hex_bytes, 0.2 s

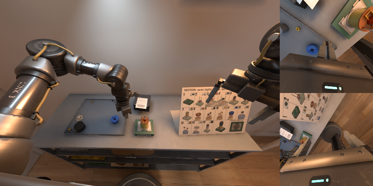R 299 250 195, 0 100 0, 70 0 -71, 110. L -86 498 334, 2 100 -4, 39 -5 -92, 7. Base. Camera 589, 0 67 74, 100 0 0

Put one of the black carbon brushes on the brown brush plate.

8008008008008008000008C19206B079A8464F3FFF800800800
